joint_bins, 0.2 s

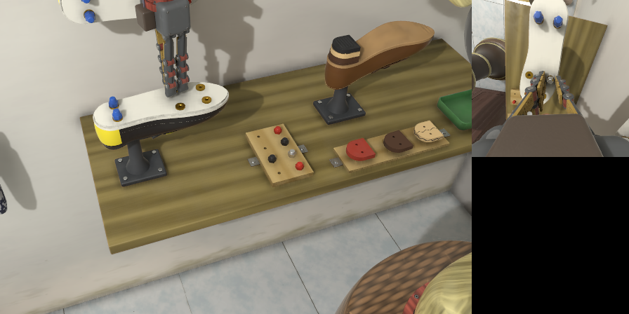R joints -12 25 26 74 0 54 -84, 676 144 193, 0 0 -100, 99 12 0, 23. Torso joints 245. Camera -60 391 787, 61 -32 -72, -45 -89 1

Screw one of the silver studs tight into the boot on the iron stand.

128 127 128 129 129 127 115 44 128
